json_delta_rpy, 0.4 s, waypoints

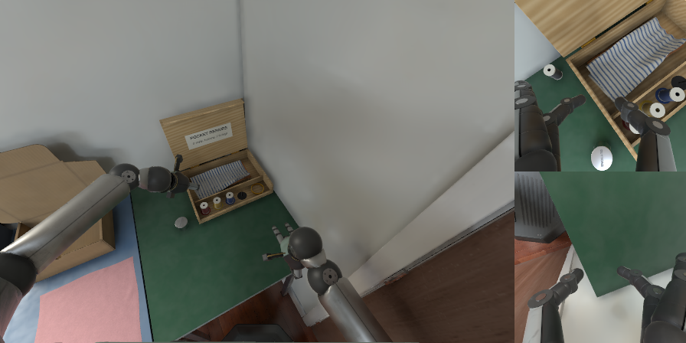R 381 -105 69, 20 3 -98, 95 25 20, 50, tips 0 -35 145, 23 103 129, 0 33 146, -23 102 129. L 646 277 116, 56 -5 -83, -22 -97 -9, 43, tips 0 31 145, 23 -99 132, 0 -30 147, -23 -94 136. Base. Head 0 49. Camera 131 1 791, 65 0 -76, 0 -100 0

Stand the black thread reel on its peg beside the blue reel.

{"right": {"position": {"x": 0.2, "y": -0.1, "z": 0.2}, "grip": 0.39, "thumb": {"thumb_x": 0.0, "thumb_y": 0.3, "thumb_z": 0.2}, "index": {"index_x": 0.0, "index_y": -0.1, "index_z": 0.5}, "middle": {"middle_x": 0.0, "middle_y": -0.4, "middle_z": 0.1}, "ring": {"ring_x": 0.0, "ring_y": 0.3, "ring_z": -0.2}}, "left": {"position": {"x": 41.7, "y": 101.6, "z": -10.8}, "rotation": {"roll": -8.4, "pitch": 4.3, "yaw": 21.7}, "grip": 0.35, "thumb": {"thumb_x": 0.0, "thumb_y": 0.1, "thumb_z": 0.0}, "index": {"index_x": 0.0, "index_y": -2.7, "index_z": -2.6}, "middle": {"middle_x": 0.0, "middle_y": -0.5, "middle_z": -0.5}, "ring": {"ring_x": 0.0, "ring_y": -8.0, "ring_z": -6.6}}, "head": {"pan": -0.2, "tilt": 0.0}}
